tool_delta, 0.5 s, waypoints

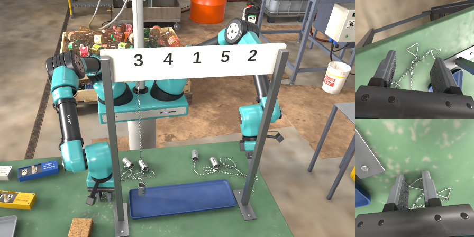R -218 898 738, 0 100 0, -100 0 -2, 26. L 331 855 876, 18 91 -38, -27 -33 -90, 60. Camera 910, 3 60 80, 100 -4 0

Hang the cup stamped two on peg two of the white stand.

R496497481499510499495 L500500500
